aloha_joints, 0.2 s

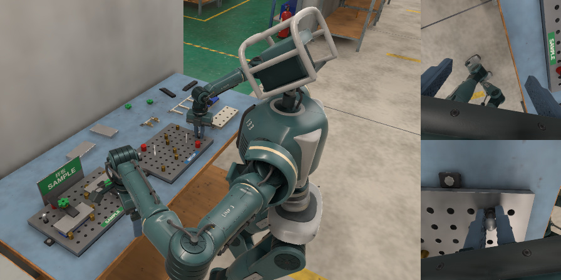R joints 83 65 -101 113 -99 76 -43, 398 -294 37, 0 0 -100, -100 -4 0, 15. L joints 116 77 -107 117 99 -95 86, 373 349 195, 0 0 -100, 72 -70 0, 110. Torso joints 388. Base. Camera -1 888 941, 23 -77 -60, -95 -31 5
[2.017, 1.343, -1.865, 2.050, 1.727, -1.653, 1.497, 1.00, 1.457, 1.137, -1.763, 1.980, -1.734, 1.323, -0.747, 0.13, 0.388, 0.000, 0.000, 0.000]

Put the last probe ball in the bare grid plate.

[2.017, 1.343, -1.864, 2.050, 1.727, -1.653, 1.497, 1.00, 1.459, 1.139, -1.761, 1.983, -1.733, 1.325, -0.747, 0.43, 0.388, 0.000, 0.000, 0.000]
